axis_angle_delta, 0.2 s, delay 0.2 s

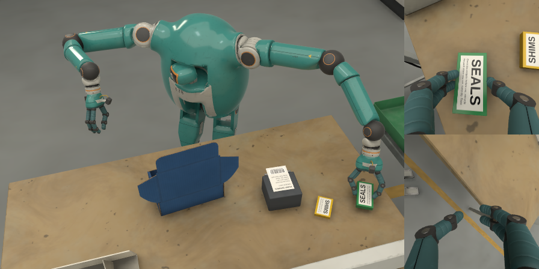R 455 -268 976, 38 20 -90, 93 -8 37, 29, tips 0 -24 145, 12 22 146, -12 22 147. L 369 779 886, 45 10 -89, 12 -99 -5, 50, tips 0 34 145, 12 -30 146, -12 -35 147. Base. Camera 1503 669 2180, -66 -30 -69, -37 93 -5

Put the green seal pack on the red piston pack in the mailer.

right position: 0.0 0.0 0.0; gripper: 2.9; thumb: 0.0 0.0 0.0; index: 0.0 0.0 0.0; middle: 0.0 0.0 0.0
left position: 3.3 -5.1 7.8; rotation: -0.38 0.71 -0.59 8.5; gripper: 3.5; thumb: 0.0 -0.9 -0.2; index: 0.0 0.3 0.0; middle: 0.0 0.9 -0.1
base: 0.0 0.0 0.0
